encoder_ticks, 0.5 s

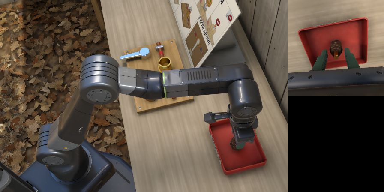R joints 45 41 50 0 89 -5, 442 -476 63, 0 0 -100, 64 77 0, 42. Torso joints 260. Base. Camera 3 -698 1090, 30 45 -84, 68 -72 -14
2561,2519,2615,2048,3058,1990,42,260,0,0,2048

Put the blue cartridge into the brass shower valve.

2503,2519,2514,2048,3159,2048,30,260,0,0,2048
